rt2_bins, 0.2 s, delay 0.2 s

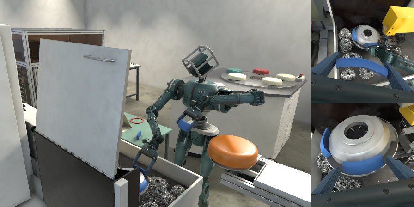R 682 -18 900, 76 -2 -65, -2 -100 1, 110. L 482 147 1164, 70 -26 -66, -35 -94 0, 107. Base. Camera 1637 848 1747, -74 -59 -32, -64 77 3

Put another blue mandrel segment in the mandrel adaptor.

0 106 104 139 128 128 126 0 128 128 128 128 128 128 31 128 128 128
